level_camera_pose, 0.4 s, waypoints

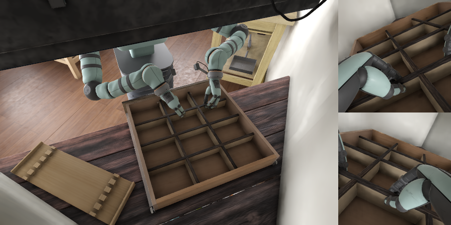R 37 583 496, 48 88 5, 29 -10 -95, 3, tips 12 31 104, 16 47 105, 4 47 105. L 142 583 531, -37 90 -22, -39 7 92, 3, tips 13 -30 105, 18 -45 106, 4 -46 105. Base. Camera 1452, -3 76 65, 100 3 0
R509646374548588505529490405003t500500500i500500500m500500500 L536646383463590478461507592003t500500500i500500500m500500500 B500500500

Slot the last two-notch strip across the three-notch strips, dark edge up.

R510647374548587505529490405000t504522490i500487494m500493497 L536646383463590478461507592000t505477491i498514493m501507497
